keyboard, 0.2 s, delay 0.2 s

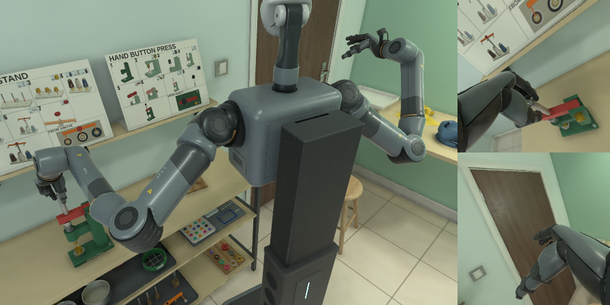R 474 309 1236, -77 42 49, 40 -29 87, 96, tips 17 -13 122, 29 106 123, 6 107 125, -18 107 121. L -559 651 743, 0 100 0, 79 0 -61, 21, tips 17 -28 124, 25 -66 125, 6 -66 125, -13 -40 67. Base. Camera 946, -1 54 84, 100 1 0

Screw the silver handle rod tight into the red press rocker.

L> q24 x13 thumb 0 -3 0 index 0 -3 0 middle 0 3 0
